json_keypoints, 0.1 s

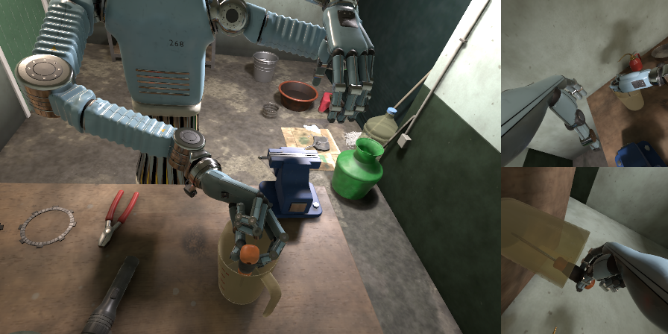R 662 196 180, 94 -24 -23, 25 97 1, 26, tips 17 69 126, 26 113 128, 7 110 127, -10 64 58, -22 63 51. L 436 350 369, 0 0 -100, -100 0 0, 108, tips 16 -23 126, 25 -155 127, 6 -155 127, -11 -156 122, -28 -156 103. Camera 920 112 631, -72 17 -68, 11 99 13
{"right": {"points": [548.8, 224.1, 207.5, 656.4, 173.6, 179.3, 667.6, 218.0, 179.8], "thumb": [16.8, 68.9, 126.2], "index": [25.7, 112.5, 127.7], "middle": [7.1, 109.7, 127.3], "ring": [-9.6, 64.2, 57.5], "little": [-22.1, 62.8, 50.8]}, "left": {"points": [436.5, 349.7, 489.1, 372.4, 349.6, 369.1, 500.4, 349.6, 369.0], "thumb": [16.1, -22.8, 126.3], "index": [24.9, -155.2, 127.3], "middle": [6.5, -155.1, 127.3], "ring": [-11.4, -155.8, 122.5], "little": [-28.0, -155.7, 103.1]}}

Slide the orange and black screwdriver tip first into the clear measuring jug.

{"right": {"points": [548.5, 224.2, 208.2, 657.9, 180.9, 179.8, 665.5, 210.9, 180.2], "thumb": [19.0, 87.7, 121.6], "index": [23.6, 96.3, 123.7], "middle": [6.5, 96.7, 123.3], "ring": [-9.8, 64.5, 57.3], "little": [-21.5, 62.7, 50.6]}, "left": {"points": [436.2, 349.5, 488.8, 372.1, 349.5, 368.9, 500.1, 349.5, 368.8]}}
